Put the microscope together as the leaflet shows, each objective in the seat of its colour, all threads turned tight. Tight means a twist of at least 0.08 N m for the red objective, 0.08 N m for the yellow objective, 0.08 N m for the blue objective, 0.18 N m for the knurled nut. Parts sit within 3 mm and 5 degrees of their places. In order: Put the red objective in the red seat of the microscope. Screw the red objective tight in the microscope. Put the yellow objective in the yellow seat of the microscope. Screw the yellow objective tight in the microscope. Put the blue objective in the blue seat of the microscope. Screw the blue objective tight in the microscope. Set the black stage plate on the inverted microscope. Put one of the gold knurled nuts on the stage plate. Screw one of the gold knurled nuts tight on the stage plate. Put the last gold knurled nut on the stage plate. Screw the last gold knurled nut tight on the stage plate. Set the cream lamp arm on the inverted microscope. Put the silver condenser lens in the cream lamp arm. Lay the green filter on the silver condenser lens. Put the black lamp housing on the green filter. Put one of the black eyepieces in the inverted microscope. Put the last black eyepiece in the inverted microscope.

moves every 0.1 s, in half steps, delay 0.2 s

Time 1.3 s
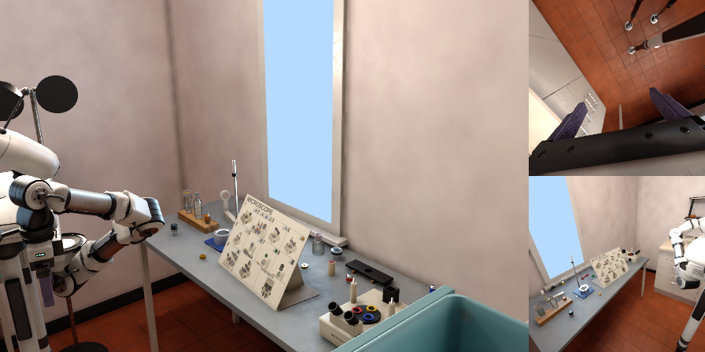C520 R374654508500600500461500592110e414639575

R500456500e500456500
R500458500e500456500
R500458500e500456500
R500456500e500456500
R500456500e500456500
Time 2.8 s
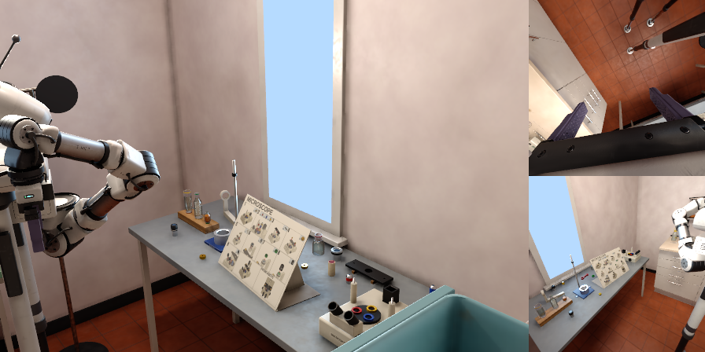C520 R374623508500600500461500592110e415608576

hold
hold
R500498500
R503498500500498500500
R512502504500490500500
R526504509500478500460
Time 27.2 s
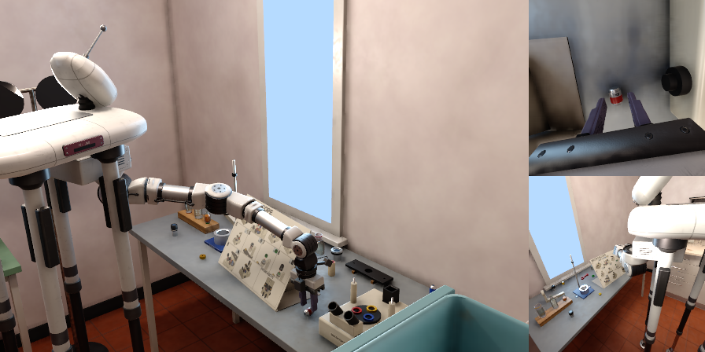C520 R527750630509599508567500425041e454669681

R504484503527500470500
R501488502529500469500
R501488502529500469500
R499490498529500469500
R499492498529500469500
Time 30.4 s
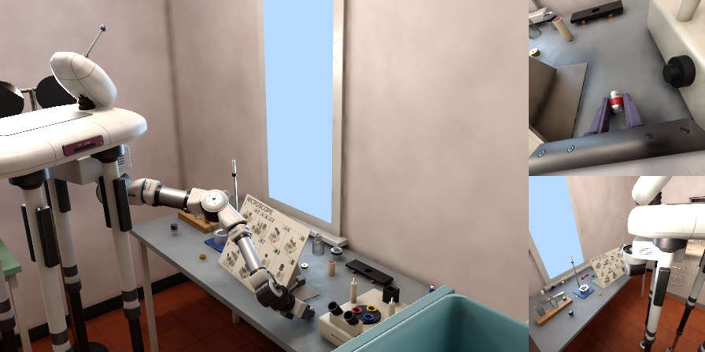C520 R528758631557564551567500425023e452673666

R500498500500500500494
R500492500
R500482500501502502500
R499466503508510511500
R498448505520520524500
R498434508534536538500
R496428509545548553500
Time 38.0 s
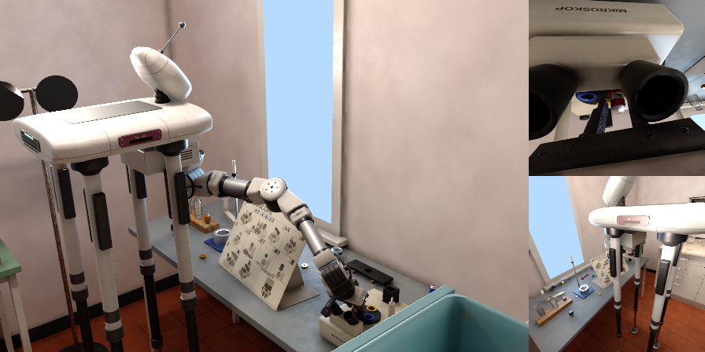C520 R562736605537578550420500560033e503660652

R500502500483500512500
R500504503478500517500
R500504500471500522500
R500506500468500525500
R499504499466500526500
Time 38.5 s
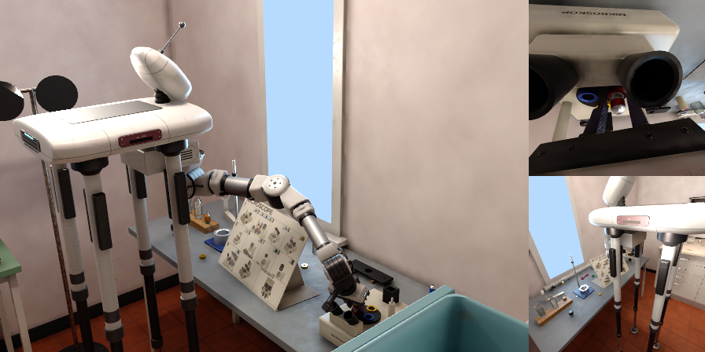C520 R562737605528588538420500560033e507658660

R499504499468500525500
R499502499466500523500
R500502500469500523500
R500502500472500520500
R499502499479500516500
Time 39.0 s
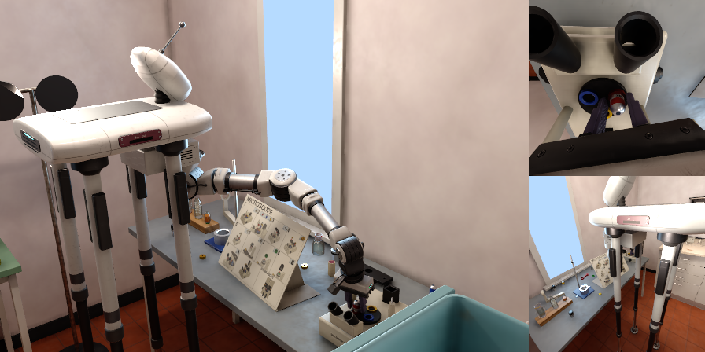C520 R562738605508599511420500560033e513659674

R499502499486500512500
R500500500492474506500
R501500501496428501500
R500500500500390500500
R499500499500378500500
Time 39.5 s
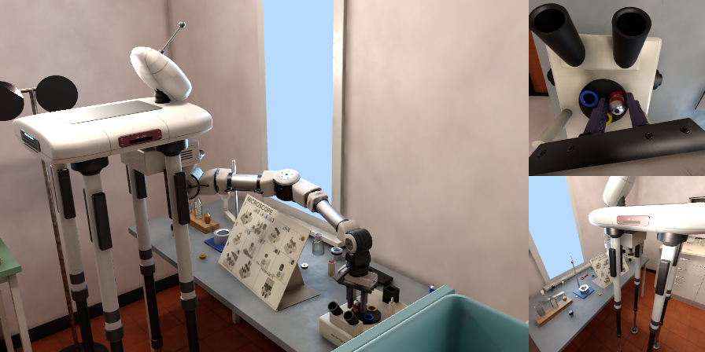C520 R562738604499600499414500550033e514661679

R499498499500376500500
R501500501500374500500
R501500501500374500500e497486497
R500500500500376500500
R500498500500376500500
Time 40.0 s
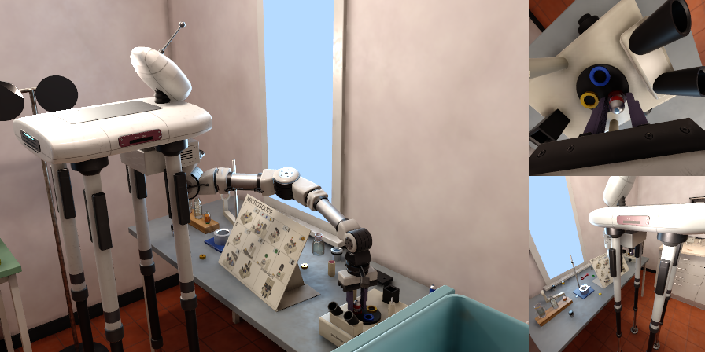C520 R562738604499600500414499450033e514659678

R500500500500374500500
R501500501500374500500
R500500500500376500500
R500500500499376499500
R500500500499374499500
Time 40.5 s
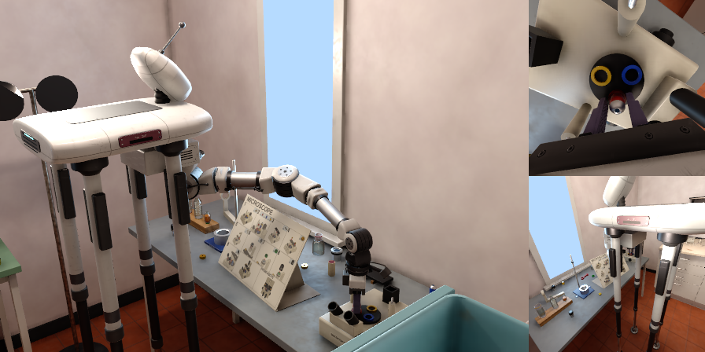C520 R562738605499600500503500400033e513656677

R500500500500374500500e496484493
R500500500499376501500
R499500499499376501500
R500498500500374500500
R500500500500400500486
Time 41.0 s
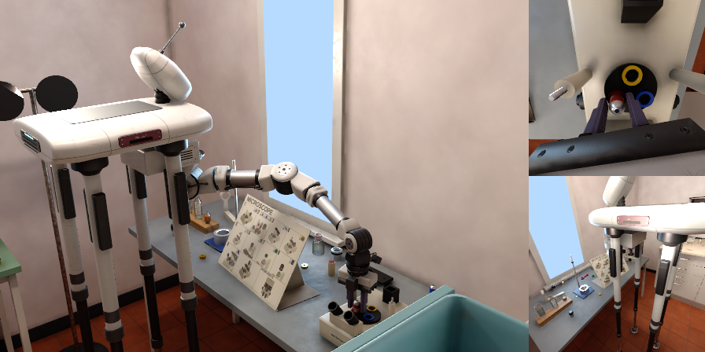C520 R562738604499600500590500455033e513653676

R500500500500446500500
hold
hold
hold
hold
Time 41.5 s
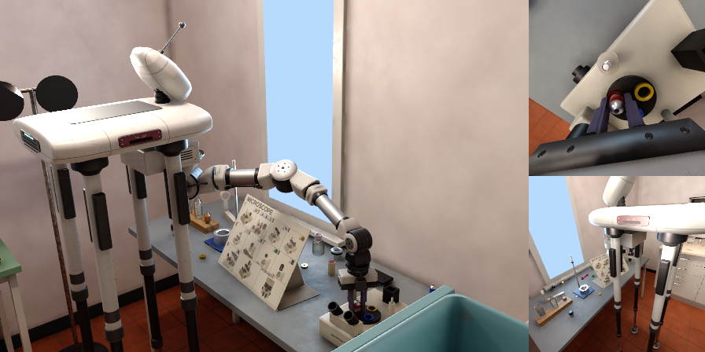C520 R562738604499600500599501510023e512652675

R500500500500526500494
R500500500500572500500
R500500500500608500500
R500500500500622500500
R500500500500624500500
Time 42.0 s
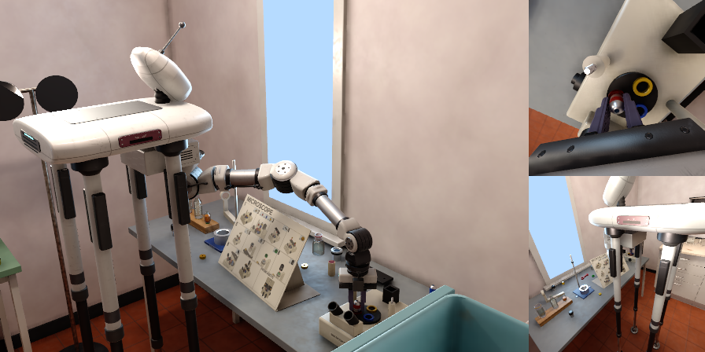C520 R562738604499600500592501460023e513653676

R500500500501624499500
R500500500501624499500
R500500500500624500500
R500500500500624500500
R500500500500624500500
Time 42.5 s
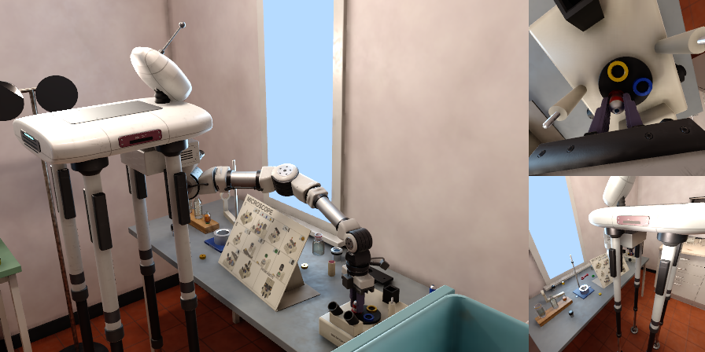C520 R562738604499600500509500400023e513656677

R500500500500624500500
R500500500500624500500
R500500500500624500500e500502500
R500500500501624499500
R500500500501624499500
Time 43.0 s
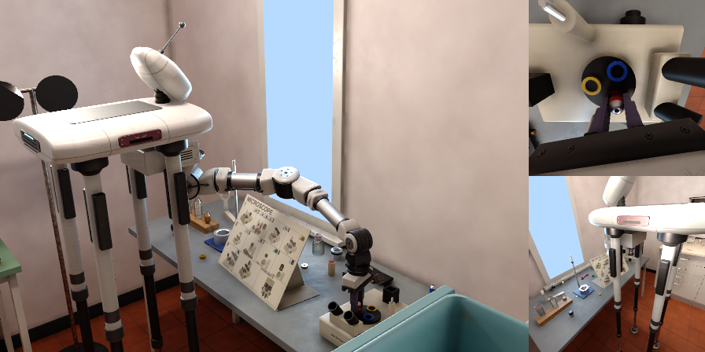C520 R562738604499600500423499436023e514659678

R500500500500624500500
R500500500500624500500
R500500500500624500500
R500500500500624500500
R500500500500624500500
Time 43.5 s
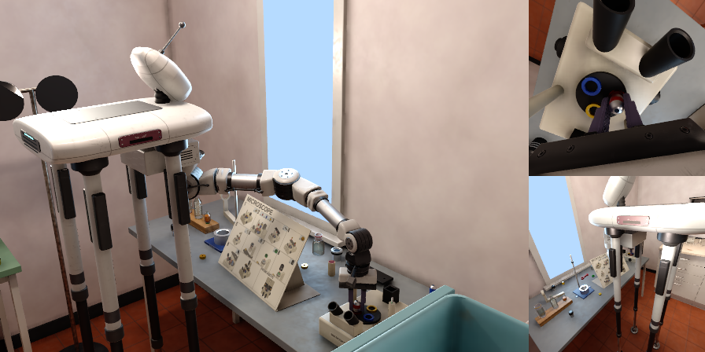C520 R562738604499600500411499546023e514661679

R500500500500624500500
R500500500500624500500
R500500500500624500500
R500500500500624500500
R500500500499624499500
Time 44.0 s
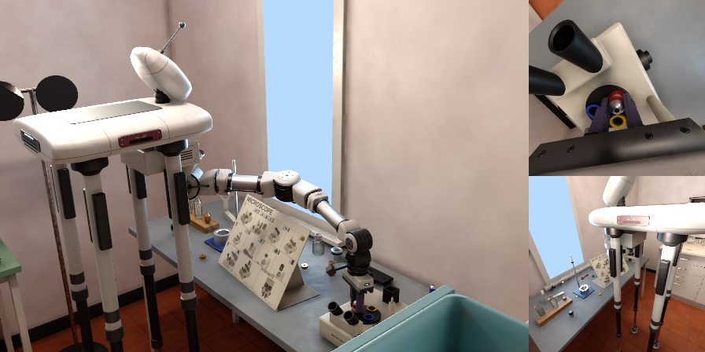C520 R562738604499600500487500599023e514663679

R500500500499624499500
R500500500500600500500
R500500500500554500500
hold
hold
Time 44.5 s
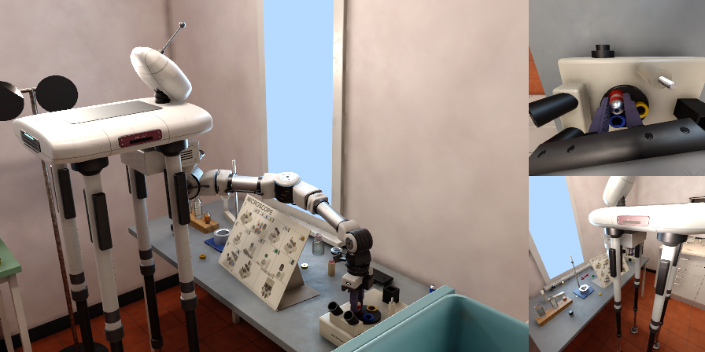C520 R562738605499600500568501573023e514664680

hold
R500500500500500500510
hold
hold
hold
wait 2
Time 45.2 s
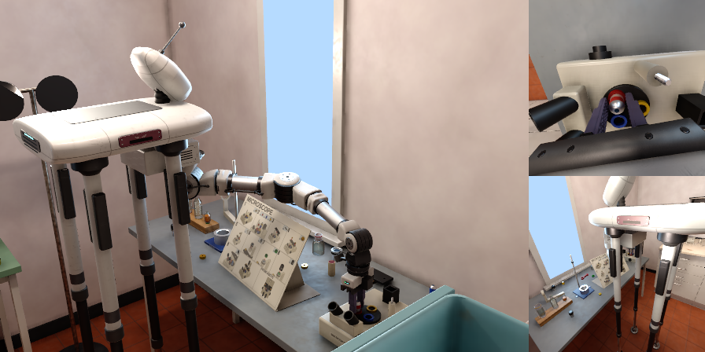C520 R562738605499600500568501573033e514664680

R500500500500474500500
R500500500500428500500
R500500500500390500500
R500500500500376500500
R500500500500374500500e500488497
R500498500500374500500
